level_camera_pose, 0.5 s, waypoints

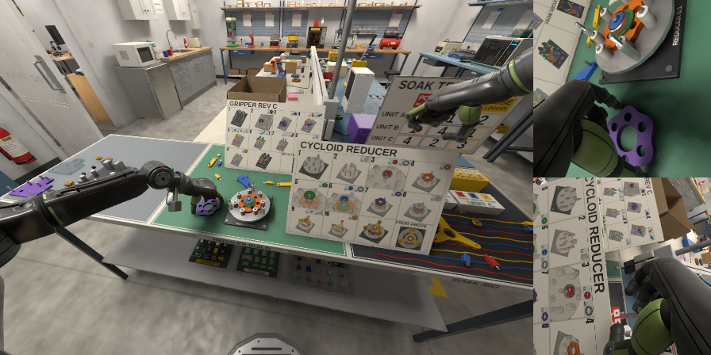R 379 201 374, 20 97 16, -67 1 74, 24, tips 17 20 106, 16 74 108, 6 43 74, -10 41 66, -21 39 60. L -212 507 420, -9 99 11, -87 -3 -49, 63, tips 16 8 124, 15 -97 126, 6 -44 65, -10 -42 58, -22 -41 52. Base. Head 0 41. Camera 1402, 0 66 75, 100 0 0
R595550343520597516433501574024t500500500i500500500m500500500r500500500l500500500 L447627355491599511413497451063t500500500i500500500m500500500r500500500l500500500 B500500500 E500500

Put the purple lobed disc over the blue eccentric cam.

R595550344520597516433501574024i500501500r500500499 L447627355490599510413496451067t499502499i501495498m500500508r500502507l501502507 E501500
